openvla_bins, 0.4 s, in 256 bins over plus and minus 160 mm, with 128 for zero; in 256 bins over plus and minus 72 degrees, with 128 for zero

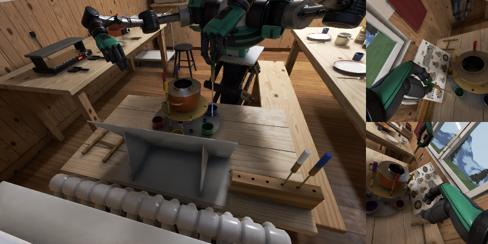R -248 -225 677, 24 84 50, 59 28 -75, 22, tips 15 28 124, 23 65 126, 6 65 125, -10 41 66, -22 39 59. L 93 -189 500, 9 74 67, 90 -35 27, 6, tips 15 -36 125, 24 -58 125, 6 -56 126, -10 -40 63, -21 -40 57. Base. Camera 1261, -7 -74 -67

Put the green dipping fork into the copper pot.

128 128 128 128 128 128 58 128 128 128 128 128 128 128 128 128 128 128 128 128 128 128 77 124 148 129 140 139 0 128 128 128 128 128 128 128 128 128 128 128 128 128 128 128 128 128 128
